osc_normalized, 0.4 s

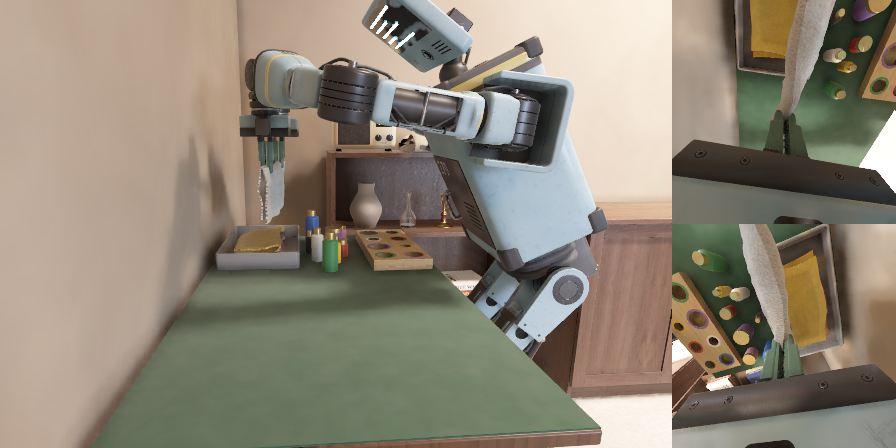R 565 -70 259, 0 0 -100, 100 -1 0, 4. L 567 105 260, 0 0 -100, -100 -1 0, 4. Base. Camera 392 1112 338, 1 -98 -21, -100 -1 0

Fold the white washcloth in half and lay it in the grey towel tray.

[0.003, 0.002, 0.001, 0.000, 0.000, 0.000, 1.00, 0.000, 0.000, 0.000, 0.000, 0.000, 0.000, 1.00, 0.000, 0.000, 0.000]
